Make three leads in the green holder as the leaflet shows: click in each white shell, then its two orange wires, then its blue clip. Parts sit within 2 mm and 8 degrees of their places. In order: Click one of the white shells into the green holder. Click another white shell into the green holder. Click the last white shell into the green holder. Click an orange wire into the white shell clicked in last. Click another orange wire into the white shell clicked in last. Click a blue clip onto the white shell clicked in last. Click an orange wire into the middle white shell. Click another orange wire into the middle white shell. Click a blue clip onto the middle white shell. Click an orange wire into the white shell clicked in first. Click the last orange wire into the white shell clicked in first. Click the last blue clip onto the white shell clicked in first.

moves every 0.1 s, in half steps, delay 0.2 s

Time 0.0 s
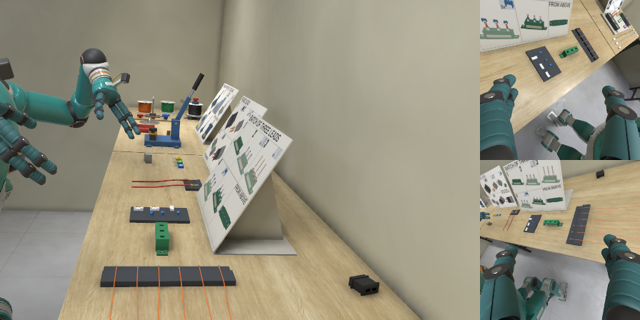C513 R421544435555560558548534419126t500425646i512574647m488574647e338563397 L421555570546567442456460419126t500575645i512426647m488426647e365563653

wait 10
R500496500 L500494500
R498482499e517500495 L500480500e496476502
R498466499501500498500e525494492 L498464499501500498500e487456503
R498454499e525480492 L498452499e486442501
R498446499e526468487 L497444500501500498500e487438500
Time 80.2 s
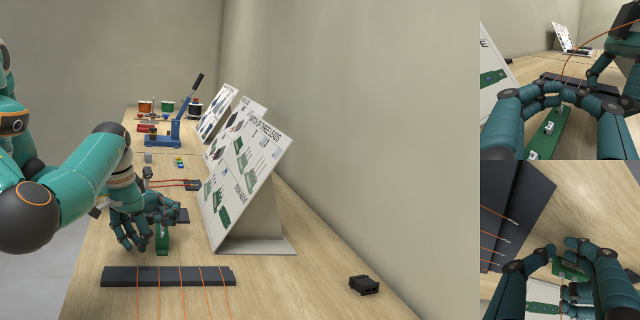C513 R453602482519596522423501564011t500485645i512514646m488513646e434558395 L467592495555507417417501445000t500507629i512495631m488495631e364593566

hold
hold
L501502498
L501506498t500494496i500506497m500505497
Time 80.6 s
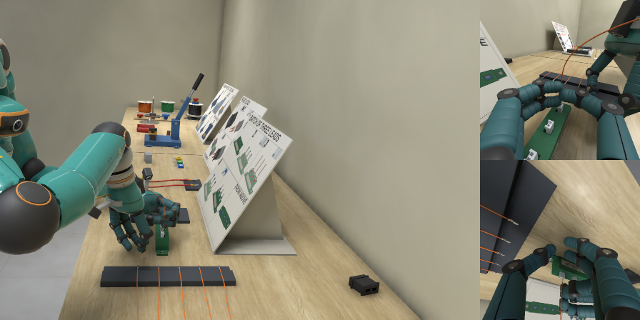C513 R453602482519596522423501564011t500485645i512514646m488513646e434558395 L467592495555507417417501445000t500507629i512495631m488495631e364593565

L500510497t500493496m500506497
L498512499
L500516500t500495497i500504497m500504498
Lt500497498i500503498m500503499
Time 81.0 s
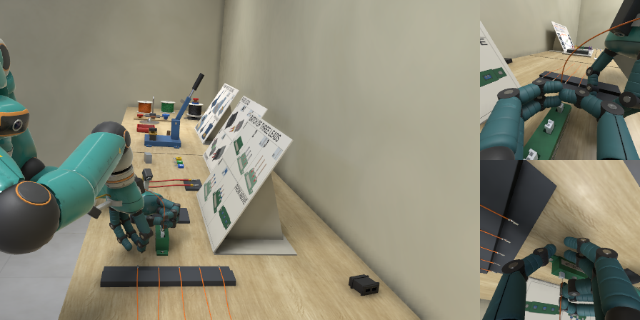C513 R453602482519596522423501564011t500485645i512514646m488513646e434558395 L467593495555507417417501445000t500507629i512495631m488495631e364594565

hold
L498514499
hold
hold
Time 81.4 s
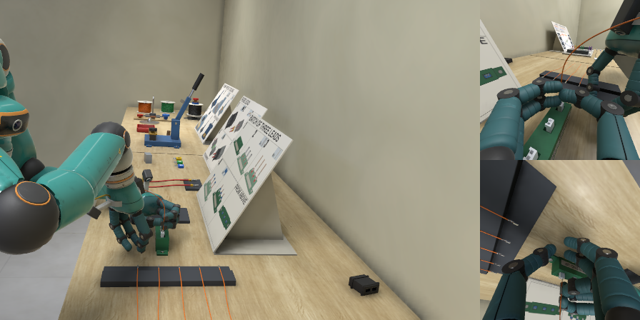C513 R452602482519596522423501564011t500485645i512514646m488513646e434558395 L467593495555507417417501445000t500507629i512495631m488495631e364594565

L501508498
L501504498
L500498500
L500490500
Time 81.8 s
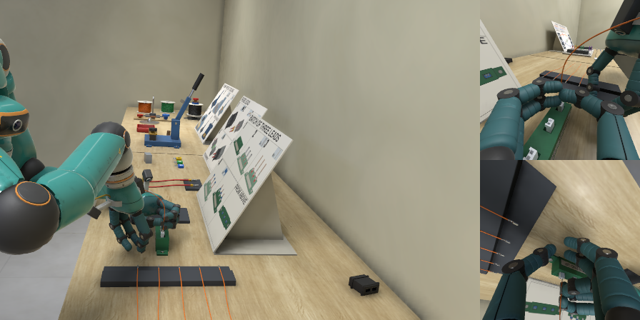C513 R452602482519596522423501564011t500485645i512514646m488513646e434558395 L467593495555507417417501445000t500507629i512495631m488495631e364594565

L500484500
L500480500m500503498
L500484500
L502490501
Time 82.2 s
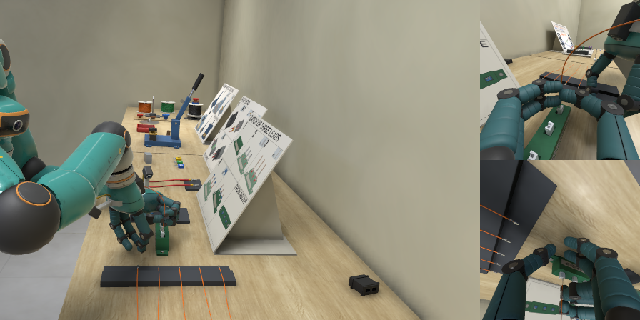C513 R453602482519596522423501564011t500485645i512514646m488513646e434558395 L467592495555507417417501445000t500507630i512495631m488495631e364593566

L502494501
hold
hold
hold
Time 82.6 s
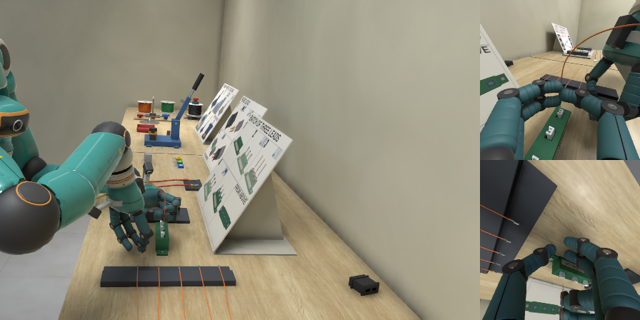C513 R453602482519596522423501564011t500485645i512514646m488513646e434558395 L467589495555507417417501445000t500507630i512495631m488495631e364593567

L498506499494500495500
L500512497488500490500
L500510497
L498504499497500497500
Lt500495498i500504498m500504498
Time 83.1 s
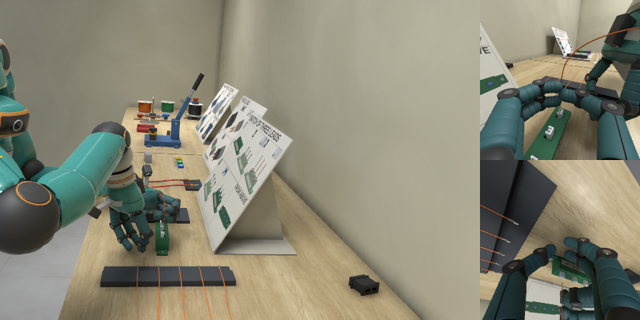C513 R453602482519596522423501564011t500485645i512514646m488513646e434558395 L467590495555501417417502445000t500507630i512495631m488495631e363594563

hold
Lt500494496i500505497m500505497
hold
hold
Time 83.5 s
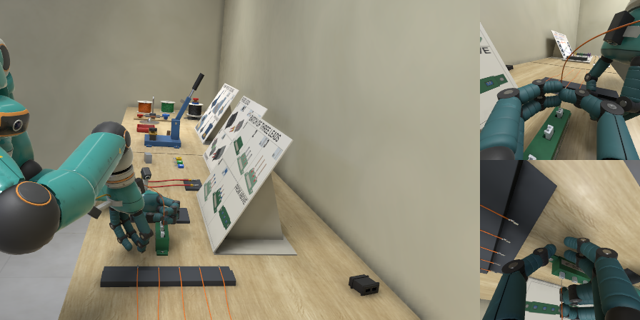C513 R453602482519596522423501564011t500485645i512514646m488513646e434558395 L467590495555500417417502445000t500507630i512495631m488495631e362595562

L500502500501500498500t500493495i500507496m500506496
L500506500503500500500
L500508500
L500508500
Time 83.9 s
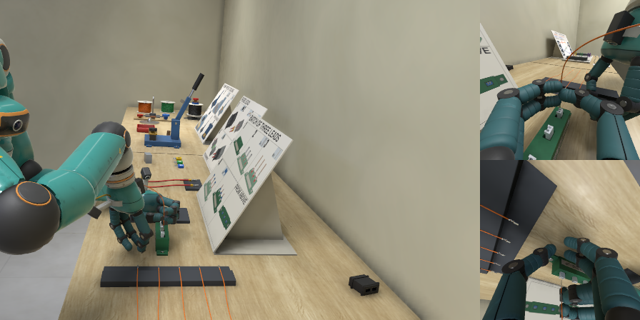C513 R453602482519596522423501564011t500485645i512514646m488513646e434558395 L467591495555500417417503445000t500507630i512495631m488495631e363595562

L500508500
hold
L502506501
L502502501501498498500
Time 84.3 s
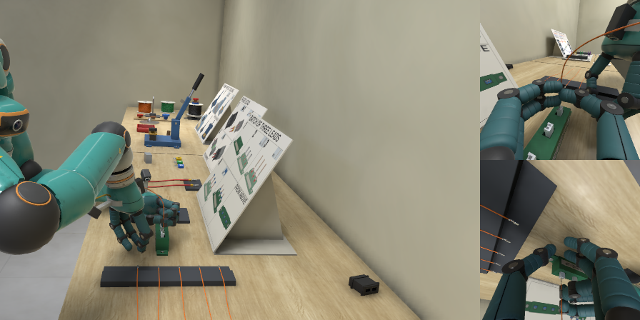C513 R453602482519596522423501564011t500485645i512514646m488513646e434558395 L467592495555500417417503445000t500507630i512495631m488495631e362595562

hold
L500500500500500500500
hold
L502502501
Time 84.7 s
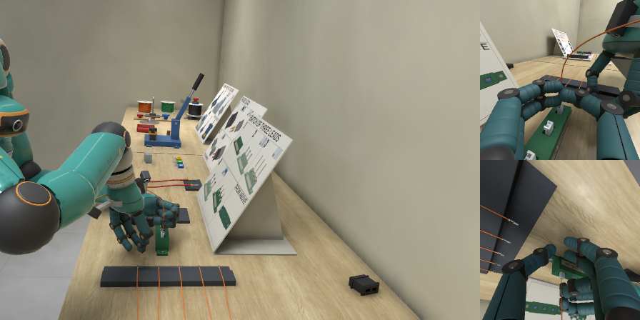C513 R453602482519596522423501564011t500485645i512514646m488513646e434558395 L467593495556501417417503444000t500506629i512495631m488496631e362595562

L502506501
L499510502
L499514502
L502514501
